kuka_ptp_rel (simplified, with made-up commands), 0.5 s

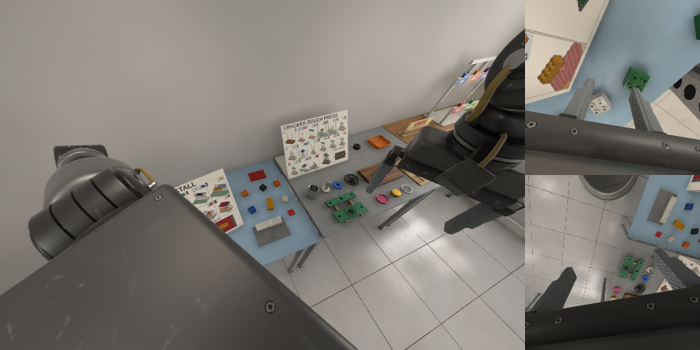R joints 156 3 -128 118 -29 44 -152, 383 -50 551, 0 0 -100, 0 100 0, 110. L joints 6 74 -124 123 38 -44 -113, -20 422 54, 0 0 -100, -8 -100 0, 51. Torso joints 835. Base. Camera 111 48 807, 50 40 -77, 62 -78 0

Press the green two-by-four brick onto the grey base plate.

R: PTP_REL {A1 0.03, A2 -0.02, A3 0.00, A4 -0.10, A5 -0.02, A6 0.12, A7 -0.04}
L: PTP_REL {A1 -16.95, A2 0.78, A3 2.07, A4 -15.34, A5 9.14, A6 16.49, A7 9.12}
